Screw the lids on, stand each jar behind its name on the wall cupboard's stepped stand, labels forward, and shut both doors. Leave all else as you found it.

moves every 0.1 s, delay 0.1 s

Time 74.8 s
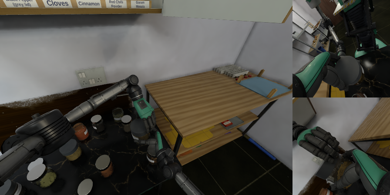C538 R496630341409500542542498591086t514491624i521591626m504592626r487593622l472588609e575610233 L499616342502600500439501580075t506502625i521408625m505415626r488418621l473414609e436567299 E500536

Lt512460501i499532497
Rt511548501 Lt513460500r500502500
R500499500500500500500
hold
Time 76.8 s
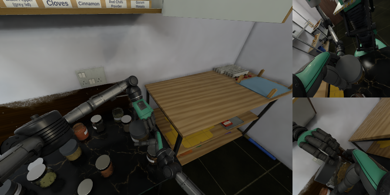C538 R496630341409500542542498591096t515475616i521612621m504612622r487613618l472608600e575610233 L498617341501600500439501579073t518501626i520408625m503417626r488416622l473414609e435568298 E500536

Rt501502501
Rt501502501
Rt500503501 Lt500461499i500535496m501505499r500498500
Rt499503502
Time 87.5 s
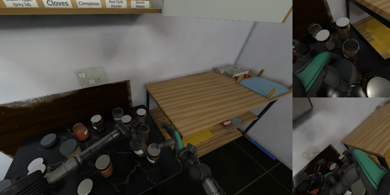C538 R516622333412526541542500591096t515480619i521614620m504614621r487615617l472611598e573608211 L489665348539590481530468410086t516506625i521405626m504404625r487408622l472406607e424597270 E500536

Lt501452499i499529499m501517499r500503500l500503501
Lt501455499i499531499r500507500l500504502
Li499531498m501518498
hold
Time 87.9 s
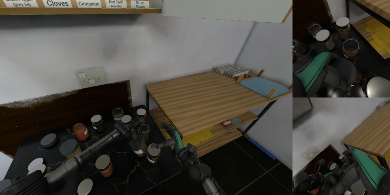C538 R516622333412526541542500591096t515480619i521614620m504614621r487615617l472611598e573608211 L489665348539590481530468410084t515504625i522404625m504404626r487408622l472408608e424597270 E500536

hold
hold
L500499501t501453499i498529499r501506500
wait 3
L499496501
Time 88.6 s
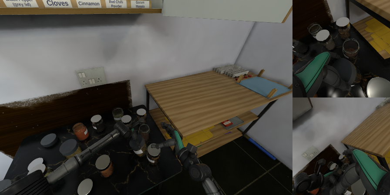C538 R516622333412526541542500591096t515480619i521614620m504614621r487615617l472611598e573608211 L489664349539590481530468410085t516504625i521405625m504404625r487409621l472410609e424597270 E500536

L498492501
L497485501501500501500
L497478501501500502500
L497468501503500506500e492492505
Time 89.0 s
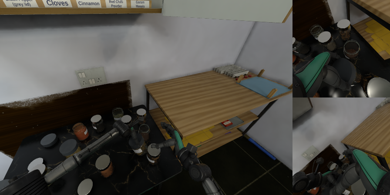C538 R516622333412526541542500591096t515480619i521614620m504614621r487615617l472611598e573608210 L488661349538591482531469410085t516504625i521405625m504404625r487409621l472410609e423597270 E500536

L498460501505500510500e493491508
L500454500507500515500e497491511
R500500500 L503451498508500517500e503491515
L506450496508500518500e507490517
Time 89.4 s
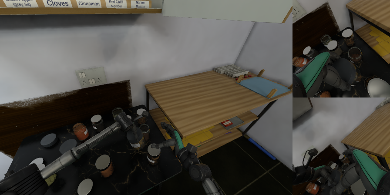C538 R516622333412526541542500591096t515480619i521614620m504614621r487615617l472611598e573607211 L487645350523597490535482408085t516504625i521405625m504404625r487409621l472410609e420594273 E500536

L509451494507500516500e511490518
L514454491505500513500e514491517
L518458489503500509500
L520465488
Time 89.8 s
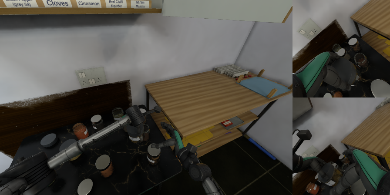C538 R516622333412526541542500591096t515480619i521614620m504614621r487615617l472611598e573608211 L490626347503600500538498407085t516504625i521405625m504404625r487409621l472410609e424590279 E500536

L519472488t500454499m501517499
L514480490500500501500
L510487493
L505493497500501500500
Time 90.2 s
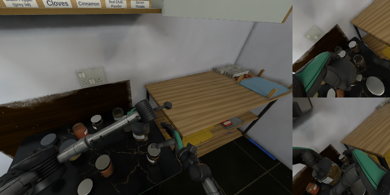C538 R516622333412526541542500591096t515480619i521614620m504614621r487615617l472611598e572608211 L497616343500600501538501407085t515504625i521405625m504404625r487409622l472410609e430588283 E500536

L502497499
hold
hold
hold
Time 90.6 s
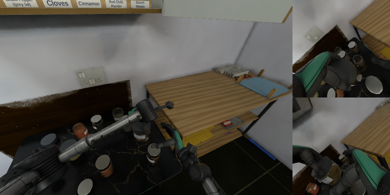C538 R516622333412526541542500591096t515480619i521614620m504614621r487615617l472611598e573608211 L498615342500600500537500407085t515504625i521405625m504404625r487409622l472410609e431588284 E500536

hold
hold
R496500502
R490500505
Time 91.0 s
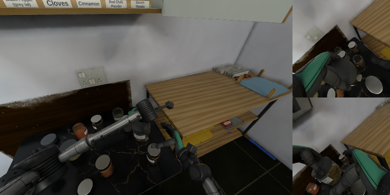C538 R516622333413526541542500591096t515480619i521614620m504614621r487615617l472611598e573608211 L498615342500600500537500407085t515504625i521405625m504404625r487409622l472410609e431588284 E500536

R483500508
R477500511
R475499512
R475499511 Lt499455499i498530499r502506500
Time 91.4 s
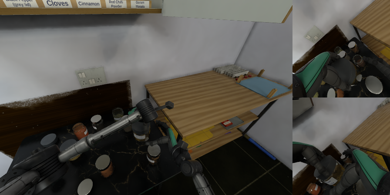C538 R509622337412526541542500591096t515480619i521614620m504614621r487615617l472611598e565610214 L498615342500600500537500407085t515504625i521405625m504404625r487409622l472410609e431588284 E500536

R477500510
R480500509
R485500507
R490500504e495501506
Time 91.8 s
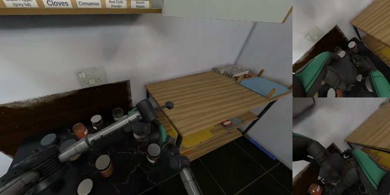C538 R500622341412526541542500591096t515480619i521614620m504614621r487615617l472611598e555611218 L498615342500600500537500407085t515505625i521405625m504404625r488409622l472410609e431588284 E500536

R495499502
R499499500
hold
hold
Rt500504502i500497502m500496502r500497502l500492505 Lt501456500r501506500
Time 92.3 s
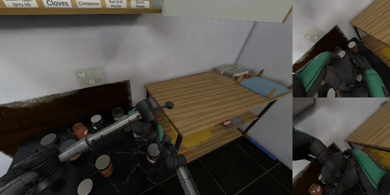C538 R498622342412526541542500591096t515480619i521614620m504614621r487615617l472611598e554611219 L498615342500600500537500407085t515504625i521405625m504404625r488409622l472410609e431588284 E500536

Rt500509505i500491505m500491504r500491504l500488507
Rt500512505i500487505m500487504r500487504l500488507
Rt500512504i500486503m500488502r500488502l499491504
Rt500512502i500491501m500489500r500490501
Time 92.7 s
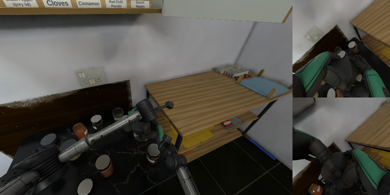C538 R498622342412526541542500591096t515486622i521605624m504606625r487606621l473597606e554611219 L498615343500600501537500407085t516504625i521404625m504404625r488409622l472410609e431588284 E500536

Rm500488500r500489500
Rt501499499i500499500m499500500r500494500l500501500 L500499499500500500500
Rt501511502i500490501m500497500r500498500
Rt502531503i499481502m500493500r500496500
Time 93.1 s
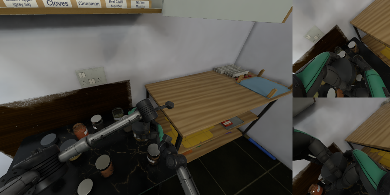C538 R498622342413526541542500591090t514492623i521597625m504596625r487594621l472593608e554611219 L498615342500600500537500407085t516505625i521404625m504404625r488409622l472410609e431588284 E500536

Rt502546500i499474501m501488500r501494500
hold
Rt503550499i499470498m501483499r501494501l500496501
Rt503549499l500495502
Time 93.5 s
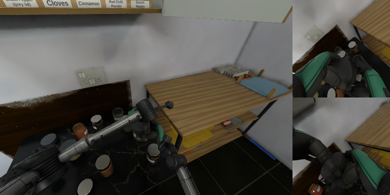C538 R498622342412526541542500591086t514495625i521595626m504596625r487594621l472593608e554611219 L497615343500600500537500407085t516505625i521404625m504404625r488409622l472410609e431588284 E500536

Lt498457500i498531499
Rr500495500
L501499499500501500500
L501499499500506500500
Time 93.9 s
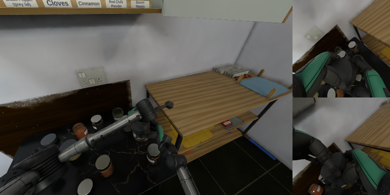C538 R498622342412526541542500591085t515495625i522594625m504595625r487593622l472589609e554611219 L497615343500600500537500407085t515504625i521404625m504404625r488409621l472410609e431588284 E500536

L501498499501511500500
L501498499501513500500
L501499498500514500500
Rt499548498r501494500 L501499498500513500500t492458499i499532498m503517499r502506500
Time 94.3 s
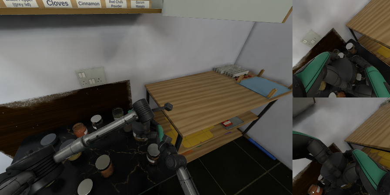C538 R498622342413526542544499590085t516495625i521595625m504595625r487593622l472589609e554611219 L498615343500600500525500403085t521504625i520404625m503404625r487410621l472410609e428588283 E500536

L501499499501512500500t489458499r502506500
L502499499501510500500t486457499i501533499e489496499
L502499498501508499500t483457499
L502499498501507499500
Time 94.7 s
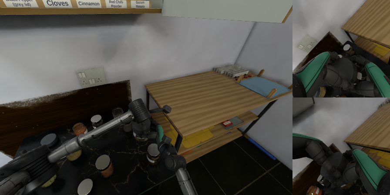C538 R499622342414526544545499589085t517495625i521595625m503595625r487593622l472589609e552611218 L497615343500600500515500401084t526504625i519404625m502405625r487412622l472410609e425587283 E500536

Rt497548498 L502499498t481457498m504516499r503505500
L502499498500507500500t480456498
L502499498500508500500
Lt479456498i502534499m505517499
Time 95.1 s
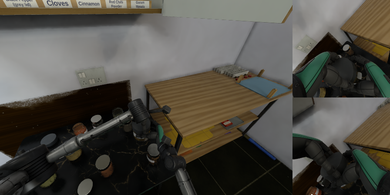C538 R499622342414526545546499589085t516495625i521595625m503595625r487593621l472589609e551611218 L497615343500600500513500401084t526503625i519403625m502405625r487412622l472410609e424586283 E500536

L502499498501506499500
Rt496548498m502484499r501494500 Lt478455497r504505500
hold
hold
L502499498501508500500
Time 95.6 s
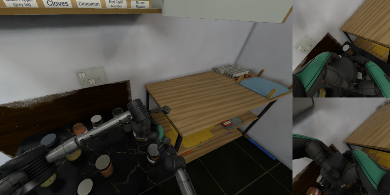C538 R499622342415526545547499588085t516495625i521595625m504595625r487593621l472589609e550610217 L497615343500600500512500401084t525504625i520403625m503405625r488411622l472410609e424586283 E500536

L502498499501510500500t477455497
Rt495548498 L502498499500511499500
L502498498500510499500
hold
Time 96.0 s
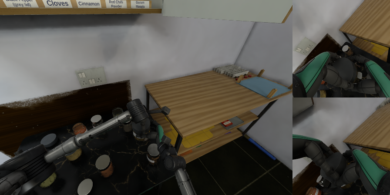C538 R499622342415526545547499588084t516496625i521595625m504595625r487592621l472589609e550610217 L497615343499600500508500400084t524504625i520403625m503405626r488411622l472410609e423586283 E500536

Rt494547498r501493501 Lt481454497i501533499r503505500
L504498498
hold
Rt492547498r502494500 Lt482454497m504518499
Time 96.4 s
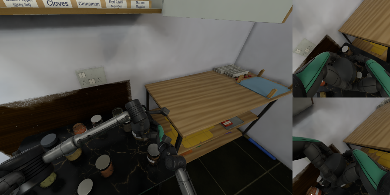C538 R499622342415526545546500589083t517496625i521594625m503594624r487591622l472589609e550610217 L497615343499600501506501400086t518505625i521403625m504404626r488409622l472410609e422586282 E500536

L503497497499500499500
L503497497499494499500
L504498497499491498500t490456497i499532499r503507500
Rt492546497m502488500r500495500 L504498497499490499500
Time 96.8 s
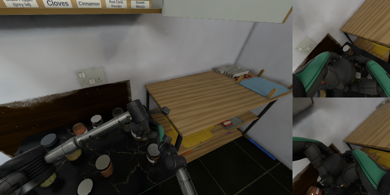C538 R499622342414526544545501589079t516497626i521591625m504591625r488589622l472589609e551611217 L497615343499600501513501401085t505503624i523404625m506402625r489405621l472410609e424587283 E500536

L504497498499494499500t500457499i497531499m501520499r501508501
Lt505458500m500520499
Lt509458501m499520499r500509501
L502497497t512458501r500508501
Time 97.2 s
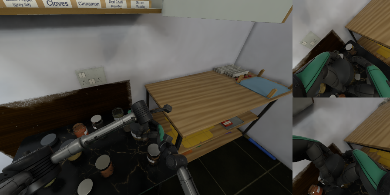C538 R499622342413526542544501590079t515497626i521591625m504591625r488588622l472589609e553611218 L497615343500600502524502403084t498502623i524404625m507401625r490403621l472410609e427588283 E500536

Rt496535501i499481500m502491500r500497500 Lt513458501
Rt498512502i500494501m501497500r500499500 Lt513457501i497531499r500508501
R497501500t501499500i500501500m499500500r500501500 L504497498t513457501m499520499
Rt501499500i500502500m499501500r500502500l500501500 Lt513457501i497532499
